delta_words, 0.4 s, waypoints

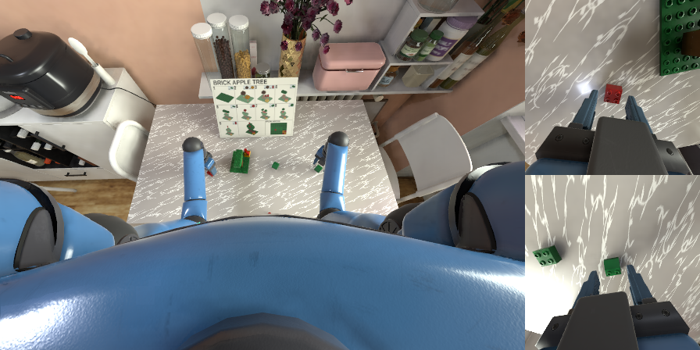R 297 807 388, 0 100 0, -74 0 67, 52. L -272 814 367, 0 100 0, 88 0 -48, 52. Base. Camera 857, 0 92 38, 100 0 0

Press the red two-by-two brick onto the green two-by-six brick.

R up 1 L down 24 tipaway 0 B500500500
